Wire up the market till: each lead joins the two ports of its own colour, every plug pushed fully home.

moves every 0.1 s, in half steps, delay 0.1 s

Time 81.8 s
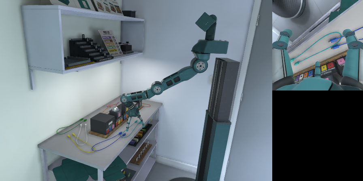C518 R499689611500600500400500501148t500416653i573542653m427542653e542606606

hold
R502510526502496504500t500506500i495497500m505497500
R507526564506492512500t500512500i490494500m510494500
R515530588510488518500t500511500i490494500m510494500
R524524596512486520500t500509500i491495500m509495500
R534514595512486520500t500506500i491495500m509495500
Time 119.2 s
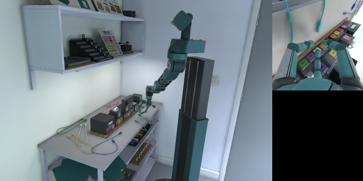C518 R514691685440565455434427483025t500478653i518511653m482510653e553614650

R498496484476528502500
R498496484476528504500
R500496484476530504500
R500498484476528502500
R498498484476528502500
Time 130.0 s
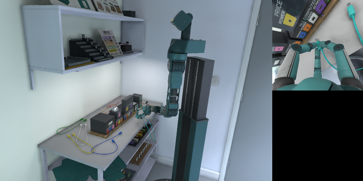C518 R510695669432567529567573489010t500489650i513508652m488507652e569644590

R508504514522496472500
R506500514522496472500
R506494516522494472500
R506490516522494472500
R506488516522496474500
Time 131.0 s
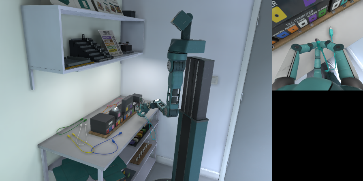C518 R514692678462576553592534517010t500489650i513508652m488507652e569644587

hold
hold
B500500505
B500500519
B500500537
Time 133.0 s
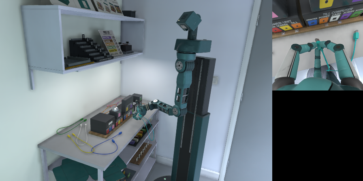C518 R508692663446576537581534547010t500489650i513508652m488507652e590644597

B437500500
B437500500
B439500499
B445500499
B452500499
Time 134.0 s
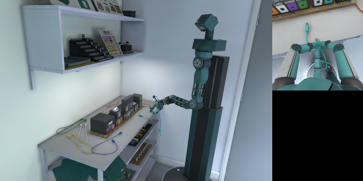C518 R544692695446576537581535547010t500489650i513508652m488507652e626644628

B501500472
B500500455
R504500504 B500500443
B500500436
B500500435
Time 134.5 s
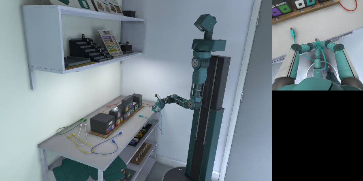C518 R553692709453576545587534534010t500489650i513508652m488507652e624644630

R498500500500502500500 B500500440
R498500498 B500500449
R500500498500500500500 B500500462
B500500479
R500500500
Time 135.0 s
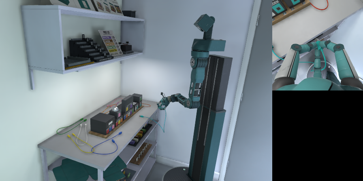C518 R568692724462576553592534516010t500489650i513508652m488507652e622644633

R498500498
hold
hold
hold
hold
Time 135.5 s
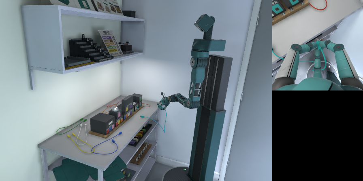C518 R568692724462576553592534516010t500489650i513508652m488507652e622644633

hold
R474480512514498494500
R446460523530496488500
R434452529536496487500
R434450529536496489500
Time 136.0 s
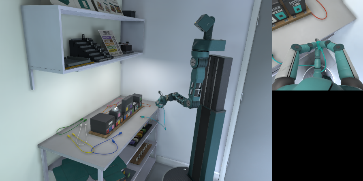C518 R560687728466569563594526522010t500489650i513508652m488507652e622644634

R436450529536494489500
R438454527536494487500
R438454527534496489500
R438452527534496489500
R438452527536496487500
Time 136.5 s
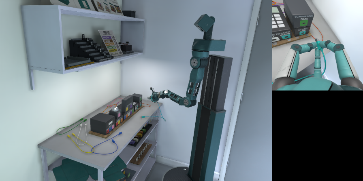C518 R543673737470548582595506531010t500489650i513508652m488507652e617644641

R436452525536496487500
R438454525534496489500
R442456525532496489500
R464472515520498492500
hold
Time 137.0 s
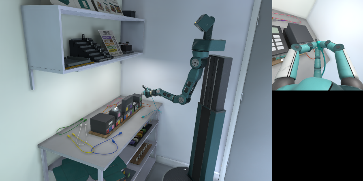C518 R526660744471523593593484533010t500489650i513508652m488507652e607641649

hold
hold
hold
R500500500
R500502500
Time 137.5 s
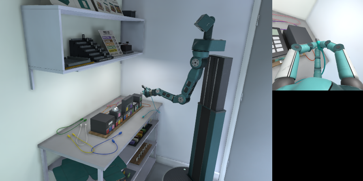C518 R526659744471523593593484533010t500489650i513508652m488507652e606641650

R500508500e500508500
R500520500e500522500
R500532500e500534500
R500542500e500540500
R500552500e500542500
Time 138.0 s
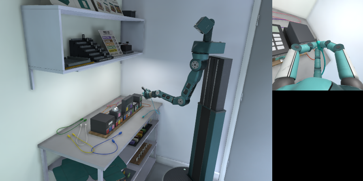C518 R526665744471523593593484533010t500489650i513508652m488507652e606645650

R500550500e500542500
R500542500e500540500
R500540500e500540500
R500540500e500540500
R500540500e500540500
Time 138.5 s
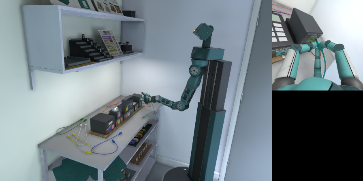C518 R526678744471523593593484533010t500489650i513508652m488507652e606656650

R500538500e500540500
R500538500e500540500
R500540500e500540500
R500538500e500540500
R500540500e500540500
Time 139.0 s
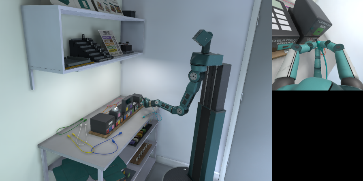C518 R526689744471523593593484533010t500489650i513508652m488507652e606668650

R500540500e500540500
R500538498e500540500
R500532498e500540498
R500522500e500534500
hold
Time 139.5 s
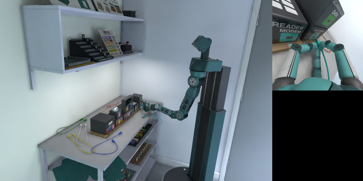C518 R526699744471523593593484533010t500489650i513508652m488507652e606681650

hold
hold
hold
hold
hold
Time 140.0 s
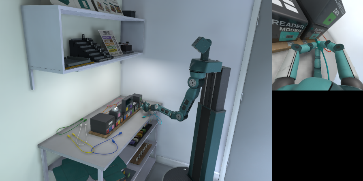C518 R526699744471523593593484533010t500489650i513508652m488507652e606681650

R492502502500498500500m507496497
R486502506498496500500t500501499i493496496m507496496
R486500506
R492502504
R494500502
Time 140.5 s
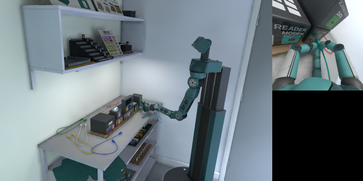C518 R523699745470524592592484535009t500490649i513508652m488507651e604680651

hold
R498500498
R498502498500496500500
R502504500498484500500
R506504504496472502500
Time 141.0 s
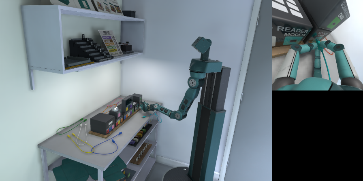C518 R522700745467524591591484537009t500490649i513508652m488507651e604680652

R506500504496464506500
R506500504496462506500
R504502506496464504500
R504502508496464504500
R504502508496464504500
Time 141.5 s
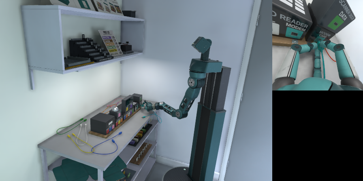C518 R523700746439525575575489565009t500490649i513508652m488507651e607679657

R506504506496464504500
R506504508496464504500
R504504508496466504500
R502502504496478502500
hold
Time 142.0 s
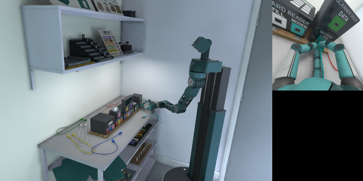C518 R524700747417523551551495586009t500490649i513508652m488507651e606673672

hold
R498502498500500498500
hold
hold
R500502502
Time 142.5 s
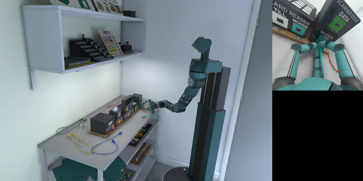C518 R524700747416524549549495587009t500490649i514508652m488507651e606672674

R500504500t500504499i488493494m511493494
R498506500t500509496i482489489m518490489
R496506500496500502500i481489488m518489488
R494502498490500504500t500506497i480488488m518489488
R494500500490500502500
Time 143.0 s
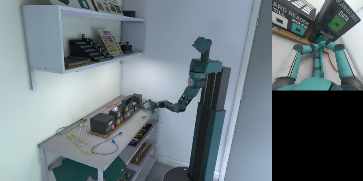C518 R524700747416523549550497587004t500497646i514508652m490506651e606672674

R494500502
R496500504502500498500i479488488
R496504506508500494500
R494508506512500492500
R492510504514500492500
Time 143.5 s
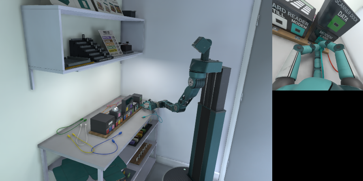C518 R524700747417524550550495587003t500497646i513508652m490506651e606671675

R490510502
R488506500
R490502500494498500500m518489488
R494498502488498504500
R494500504488500504500
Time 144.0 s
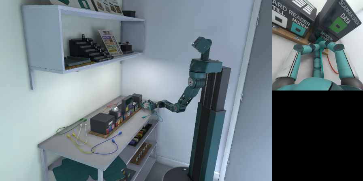C518 R523700747417523550550492586003t500497646i513508652m490506651e605672674

R494504504496500500500
R494506502
hold
hold
R492506504498504498500t500510494i471483479m527484480
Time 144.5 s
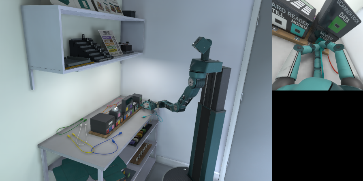C518 R523700747416523550550495586003t500497646i513508652m489506651e605671675

R490506506498510498500t500514490i466480473m532482474
R488506508t500514490i466480472m532481473
R486508510
R486508510
hold
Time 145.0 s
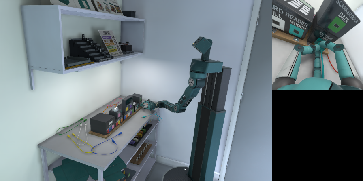C518 R523700748419523553554494584001t500500645i513508651m490506651e605672673

R486508510498500498500
hold
hold
R484508512
R480510512
hold
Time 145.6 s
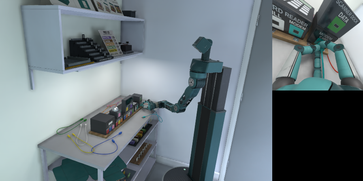C518 R523700748419523554554494584001t500500645i513508651m490506651e605672673

hold
hold
R478510512
R476510512
R476510512
hold
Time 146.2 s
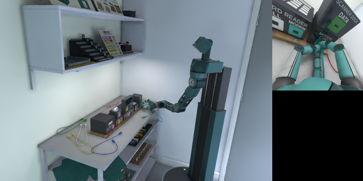C518 R522700748419523554554494584001t500500645i513508651m490506651e604672674

hold
R472512514
R468514513
Rt500511492
hold
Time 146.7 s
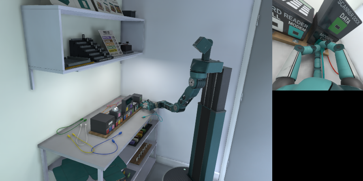C518 R521700748419522554555494584002t500500644i513508651m490506651e603671674

hold
R476512514
Ri466480473
R488506508t500504498i474485482m524486483
R498502500t500489505i491495495m506497496
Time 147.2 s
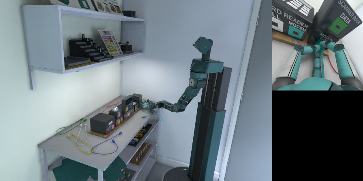C518 R521700748419522554555494584001t500500644i513508652m490506651e603671674

R500500500494498492500t500479507i504502500m493504501
R500498498492498486500t500477508i506504501m491505502
R504496496490500482500t500487504i507504502m490506502
R508496496490500480500
R520496492492500482500i501501500m498501500
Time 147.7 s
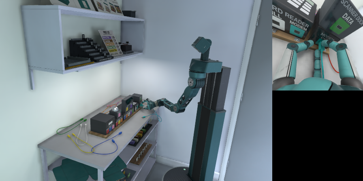C518 R522700747422534552554493584028t500478653i519511653m481511653e604672673

R536494487494500486500
R554490475498500496500
R567482469502500506500m501499500
R569462467506500516500
R560448471510500520500
